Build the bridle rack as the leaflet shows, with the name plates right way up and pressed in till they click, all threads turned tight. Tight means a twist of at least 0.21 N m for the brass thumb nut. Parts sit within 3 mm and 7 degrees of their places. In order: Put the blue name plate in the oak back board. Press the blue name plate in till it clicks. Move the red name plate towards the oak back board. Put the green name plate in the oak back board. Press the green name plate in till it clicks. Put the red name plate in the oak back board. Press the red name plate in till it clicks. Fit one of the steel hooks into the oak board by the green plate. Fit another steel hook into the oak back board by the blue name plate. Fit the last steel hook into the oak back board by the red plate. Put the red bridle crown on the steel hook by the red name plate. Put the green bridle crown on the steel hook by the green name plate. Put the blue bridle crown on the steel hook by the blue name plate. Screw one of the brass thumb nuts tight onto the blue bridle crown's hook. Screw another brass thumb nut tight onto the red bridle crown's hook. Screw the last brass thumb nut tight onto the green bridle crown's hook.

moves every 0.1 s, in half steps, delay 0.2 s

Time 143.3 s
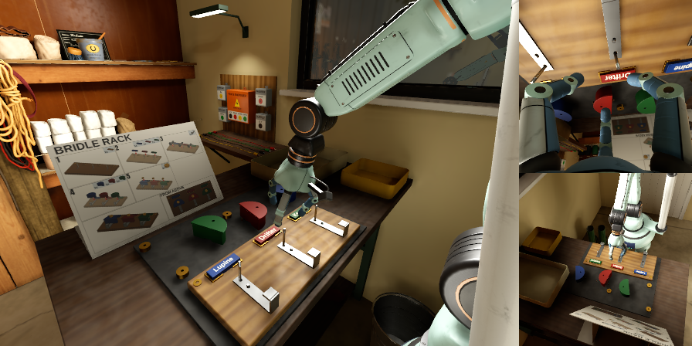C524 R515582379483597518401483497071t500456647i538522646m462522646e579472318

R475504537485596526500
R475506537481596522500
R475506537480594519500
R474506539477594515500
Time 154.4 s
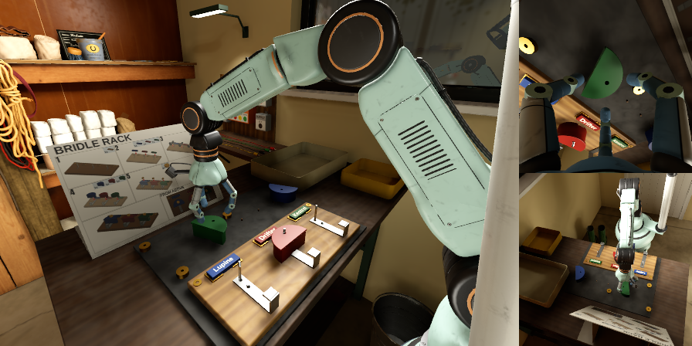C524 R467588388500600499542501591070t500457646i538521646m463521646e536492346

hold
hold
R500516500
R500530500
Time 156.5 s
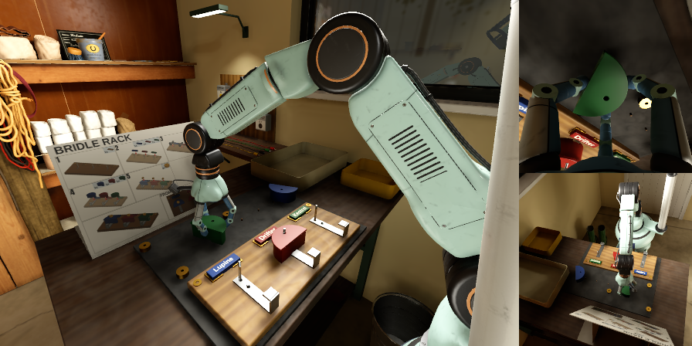C524 R467599388500600500542500591054t500464647i530517646m470518646e533496348

R547430509514476516500
R575434514526464524500
R598446519539454530500
R606462520543450526500
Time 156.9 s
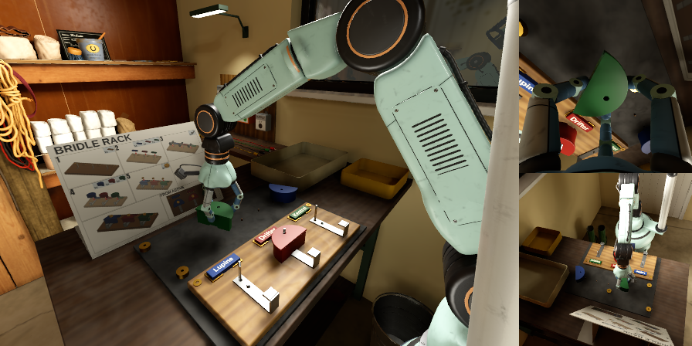C524 R473586390491599507530496595054t500464646i530517646m470518646e542488344

R609472522545450513500i487491495m513490495
R607482523536450495500
R608486524522448477500
R609488528505448462500
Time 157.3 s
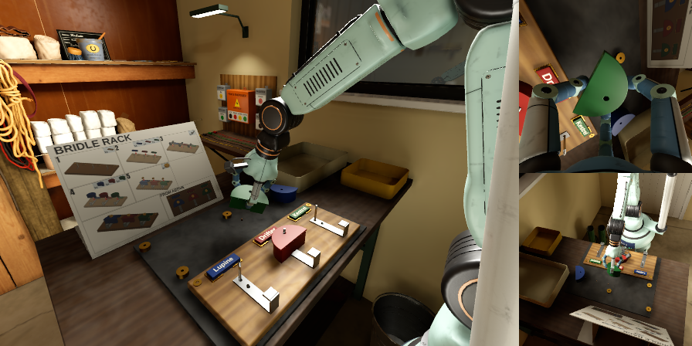C524 R496578395470591530497468595054t500464646i530517646m470518646e567475329

R605492531487448454500
R600494531474448452500
R592496529468452460500
R578498522472460471500
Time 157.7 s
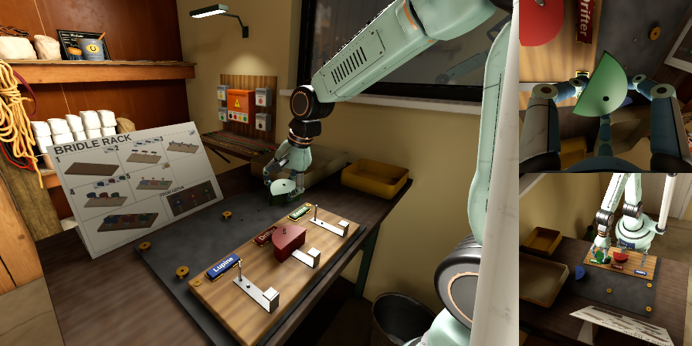C524 R519576400484597520453474584054t500464647i530517646m470517646e572473324

R557500516480470481500
R535504510489482490500
R515508505495492496500
Rt500513496i488490496m513489495
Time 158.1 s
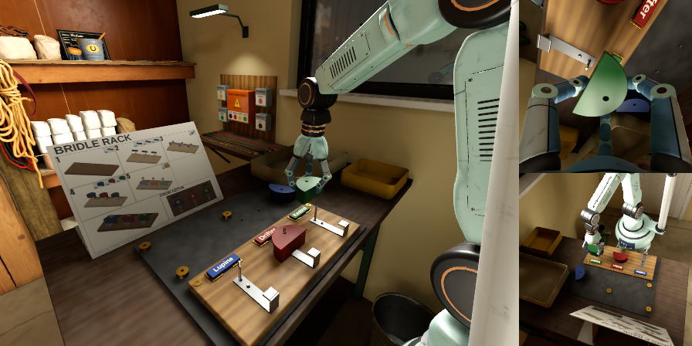C524 R535576404499600501429498570054t500464647i530517646m470517646e568475331

R500504500
hold
R498502499
hold
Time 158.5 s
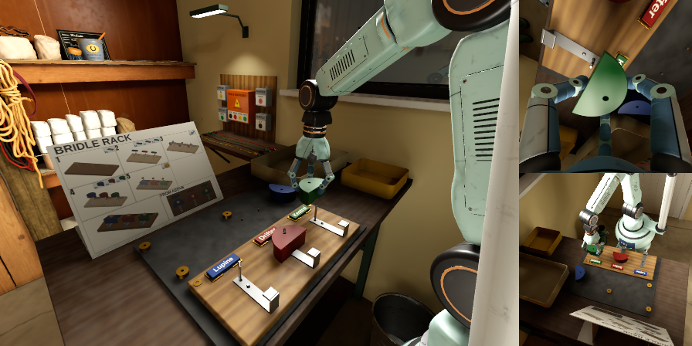C524 R536577405500600500427500569054t500464647i530517646m469517646e567476333

R500500500
hold
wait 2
R506502487496500498500
R514506476495500497500
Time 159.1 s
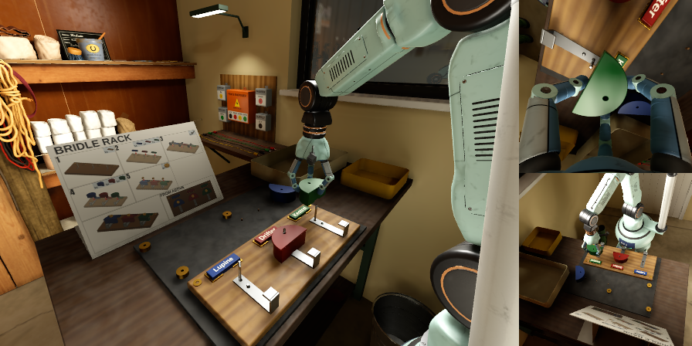C524 R536578404500600500427500569054t500464647i530517646m469517646e567476333

R517506470495500497500
R516506472495500497500
R514508476493498496500i489490496m512489495
R513510482495498497500
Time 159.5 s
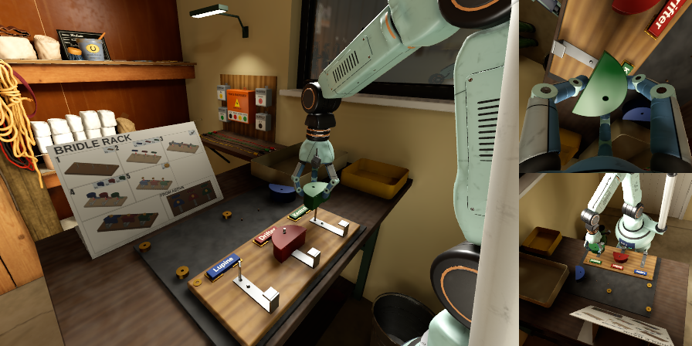C524 R539579399502600497428503569054t500464647i530517646m469517646e568475331

R508510493496500498500
R504508500
R501508503
R499508502
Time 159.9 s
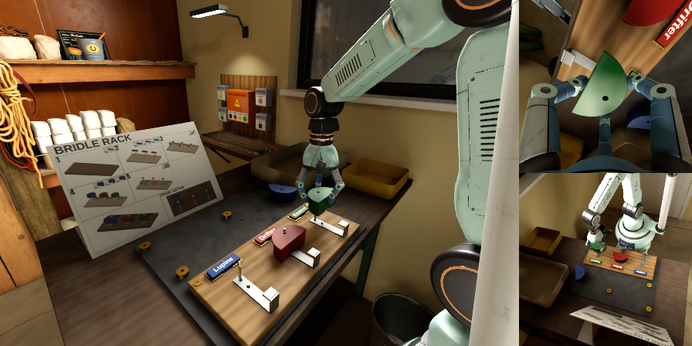C524 R541581396503600493427507568054t500464647i530516646m469516646e569475331

R500506500
R500504500
hold
hold
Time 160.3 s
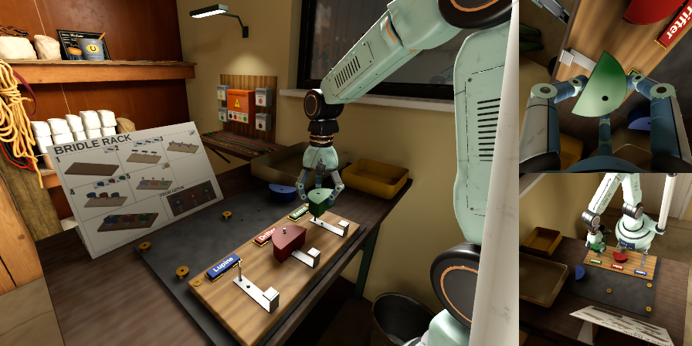C524 R541582397503600494427507568054t500463647i530516646m470516645e568475331

hold
R503504499
R504504502
Ri489490496m511490496
R499502502
hold
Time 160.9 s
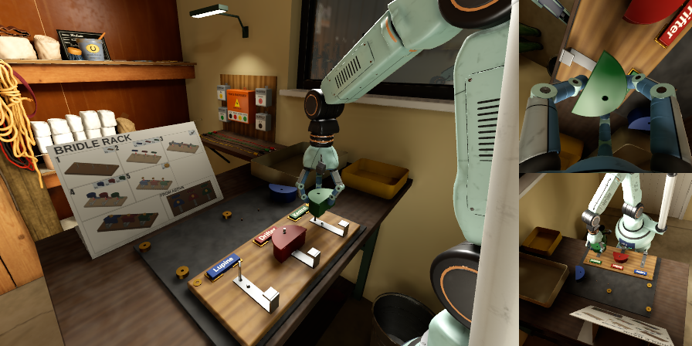C524 R541582397503600494427507568054t500463647i530516646m470516645e568475331

R497504501
hold
R498502499
R496502498
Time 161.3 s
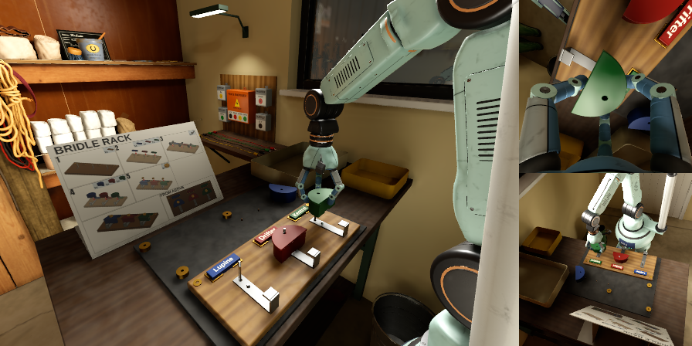C524 R541582397503600493427507568054t500463647i530515646m470515645e568475332

Rm510490497
hold
Ri490491497
hold
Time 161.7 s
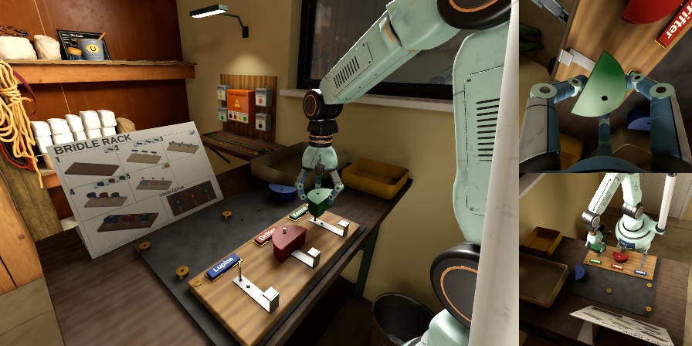C524 R541582397503600494427507568054t500463647i530515646m469515646e568475332

hold
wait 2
R501502498
hold
R502502496i491490496
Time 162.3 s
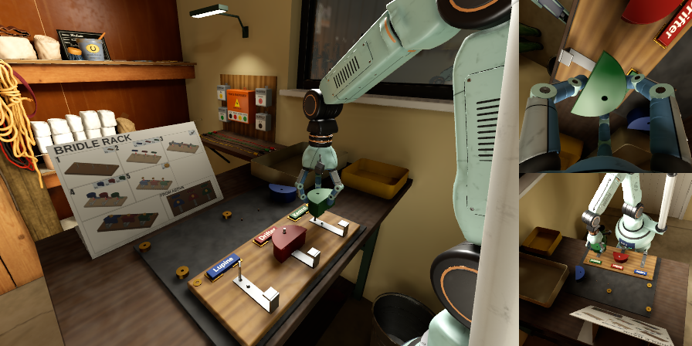C524 R541582397503600494427507568054t500463647i530515646m469515646e568475332

hold
R504502497
hold
R504502500t500516495i492490496
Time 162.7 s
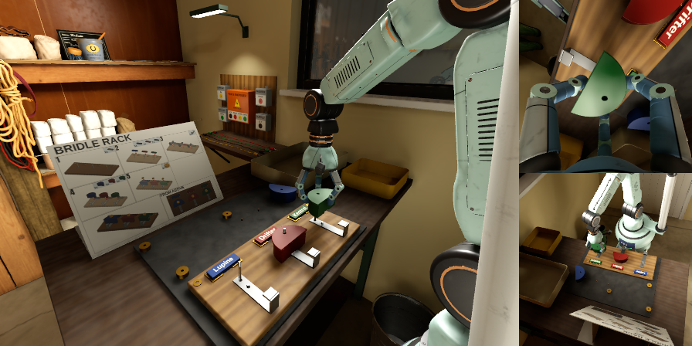C524 R541582397503600494427507568054t500463647i530516646m469515646e568475331

hold
hold
Rt500514496
hold
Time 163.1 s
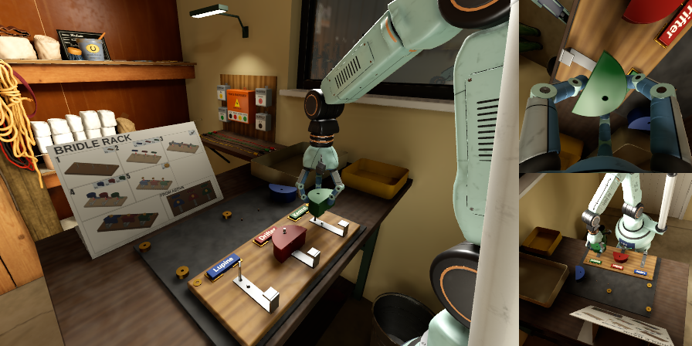C524 R541582397503600494427506568054t500463646i530516646m469516646e568475331

hold
R503502499
R504502500
hold
R504502502
R501502503
R498502504
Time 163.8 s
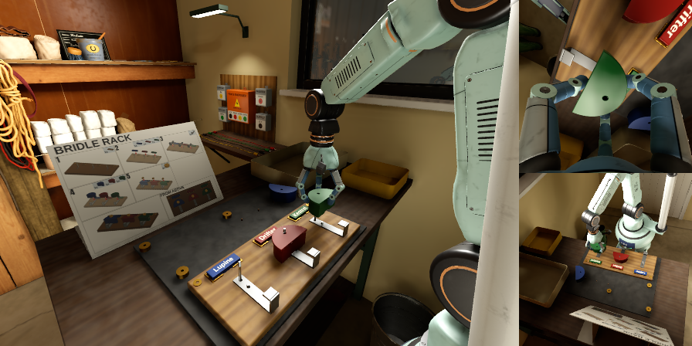C524 R541582397503600494427506568054t500463646i531515645m470516646e568475331

R496500500
R495500497i491491497m509488496
hold
R497500496
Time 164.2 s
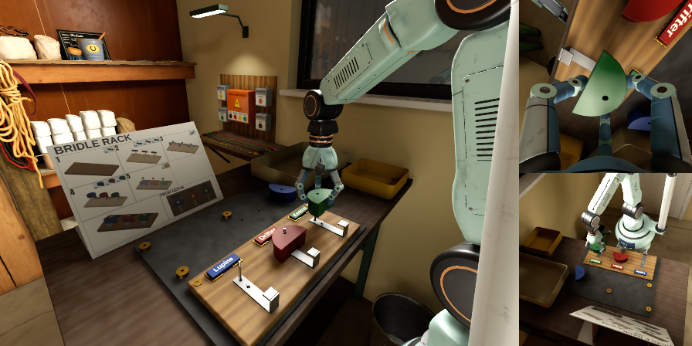C524 R541582397503600493427507568054t500463646i531515646m470516646e568476332

hold
hold
hold
R499516497
R501534498
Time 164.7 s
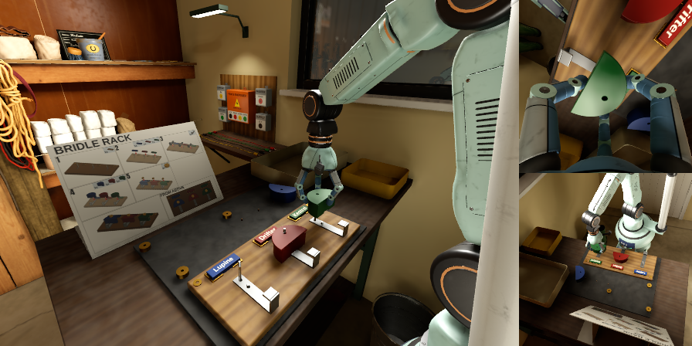C524 R540582397503600494427507568054t500463646i530516646m469515646e568476332

R500542500
R500540500
R500530500
R500522500
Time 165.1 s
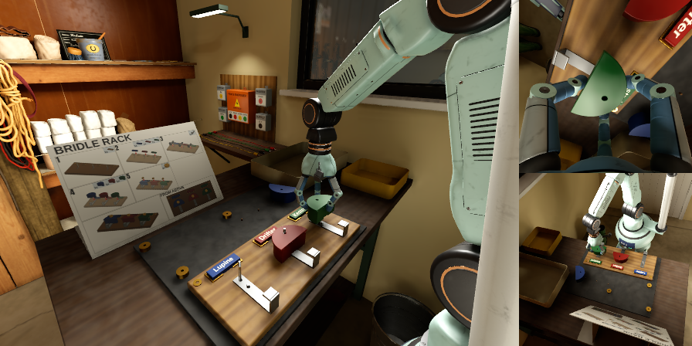C524 R541588397503600493427507568054t500463646i530516646m469515646e567476335

R500516500i493490497m511490496
R500512500
hold
R498502499
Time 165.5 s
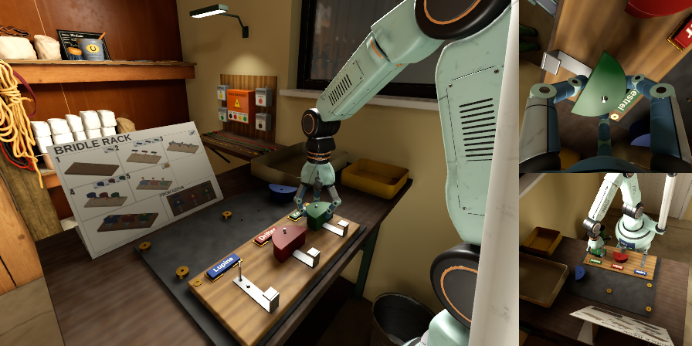C524 R541594397503600493427507568054t500463646i530516646m469515646e565478338

R498500499
hold
Rt500511497i494493498m507492497
Rt500504499i498497499m503497499
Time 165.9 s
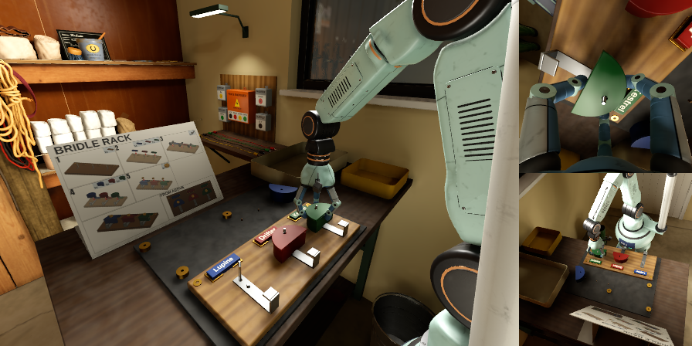C524 R541594397503600494427507568054t500462646i530515646m469515646e565478338

Rt500499500i501501500m499501500
Rt500497500i503502500m497502500
Rt500496500i504502500m496502500
Rt500495500i506504500m494504500
Rt500497500i505504500m496504500
Rt500499500
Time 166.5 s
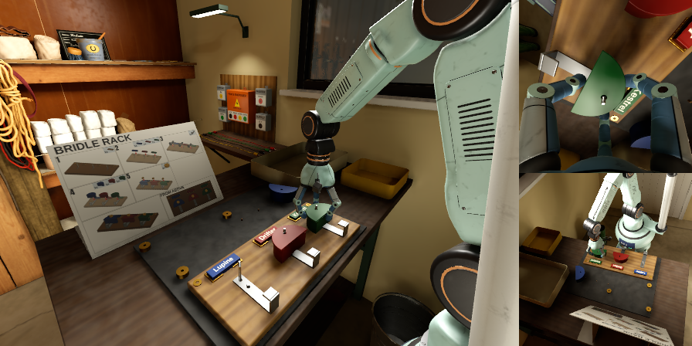C524 R540594397503600493427507568061t500459646i533517646m466517646e565478338

Rt500501500
hold
Ri500501501m500501501
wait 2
R500478500t500499500i500501500m499500500
R498456504502494501500
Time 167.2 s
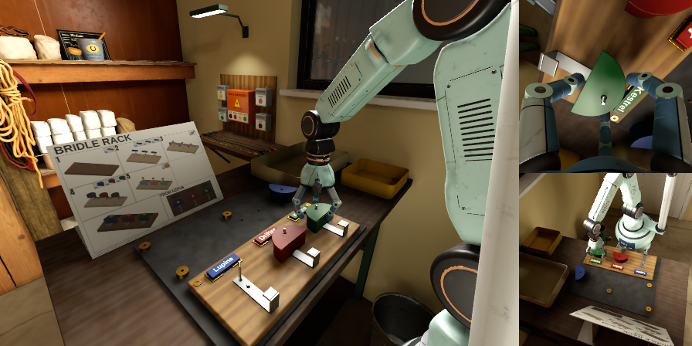C524 R540594397503600493427507568070t500457646i538521647m462522647e565478338

R490450520513468506500
R481458540525440512500
R475472548537426511500
R474484549546422511500
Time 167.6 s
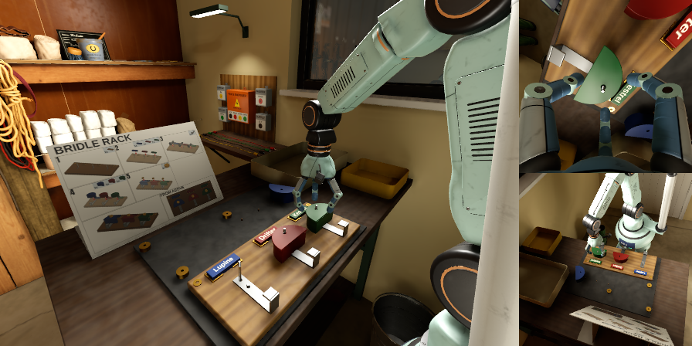C524 R540587399502600498421503561071t500456646i538522647m462521647e567476334

R472492549551420505500
R473496551550420498500
R470498557536418486500
R469502563519416474500
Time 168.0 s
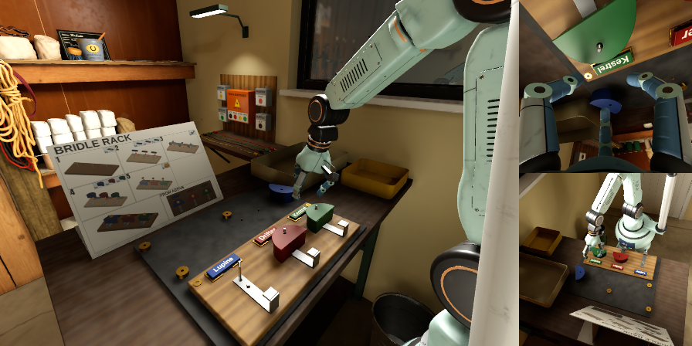C524 R534583410488596526401486506071t500456646i538522647m462522647e570474328

R466504566501416467500
R467506564484418461500
R468508560472420462500
R470512557467424468500
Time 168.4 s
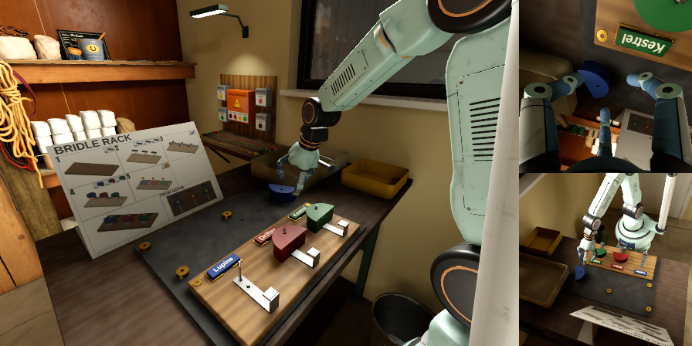C524 R527583423484594531416504446071t500456646i538522647m462522647e566477336

R477516547473438478500
R483518534480454486500
R490514515489476495500
R497510505
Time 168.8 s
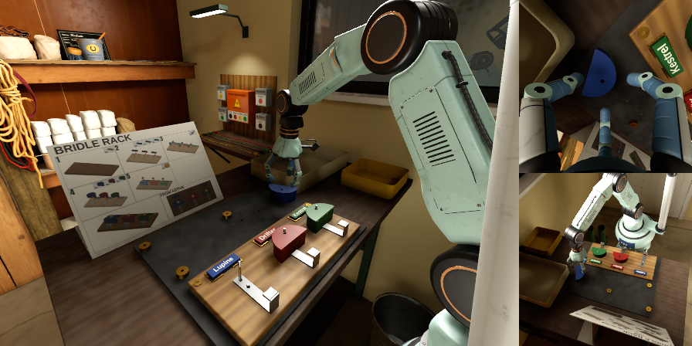C524 R521585435498600504459503409071t500456646i538522647m462522647e556490358

R500506500502500501500
R500504500
hold
hold
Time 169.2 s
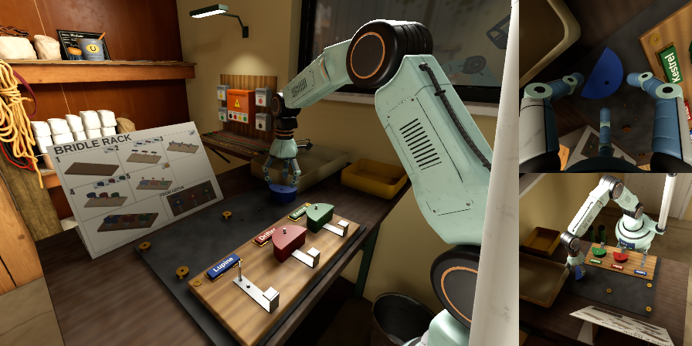C524 R520588437500600500469500405071t500456646i538522647m462522647e554494363

hold
R501516498
R500532500500502500500
R499538502
R500536500
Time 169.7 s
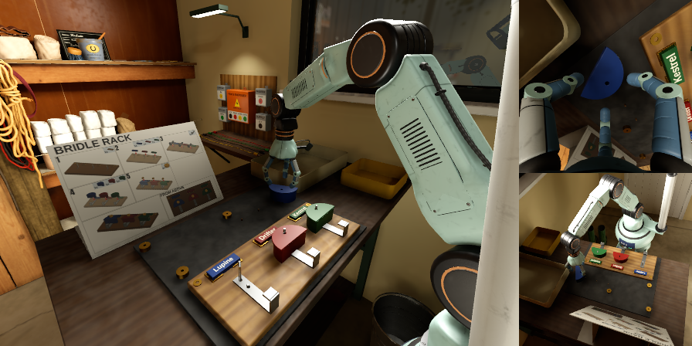C524 R520589436500600500469500405071t500456646i538522647m462522647e554494363

R500532500
R500528500
R500516500
hold
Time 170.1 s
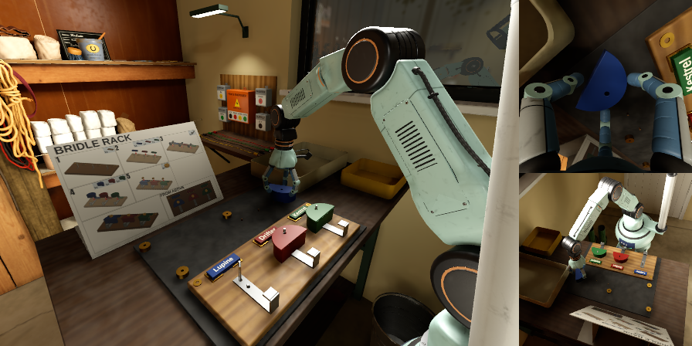C524 R520597436500600500468500405071t500456646i538522647m461522647e552496365

hold
R500500500t500506500i495497500m506497500
Rt500512500i490494500m511494500
Rt500512500i490494500m511494500
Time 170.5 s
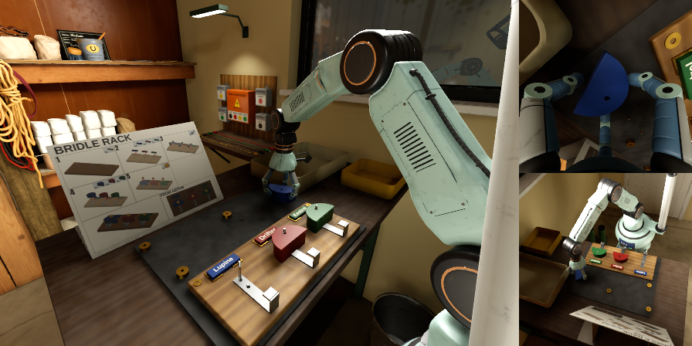C524 R520599436500600500468500405071t500456646i538522647m461522647e552497366

Rt500503499i495497499m505498499
Rt500506498i491494497m510495497
Rt500511496i484491494m516491494
R500496500t500513496i484491494m515490494
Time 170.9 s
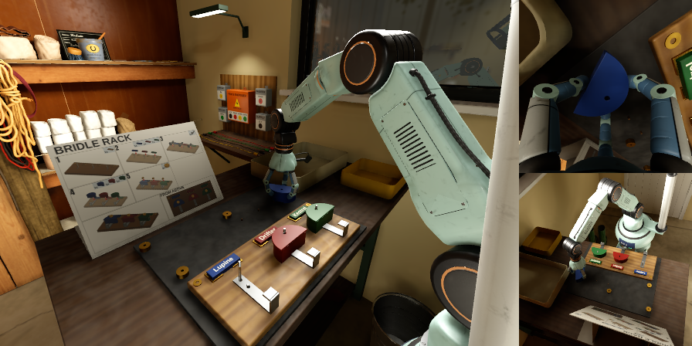C524 R520599436500600500468500405056t500464647i532519647m468518647e552497366

R499476497500502500500i485491495
R495452491502506501500i486491495
R487438467508520506500
R478436440518538513500m513491495
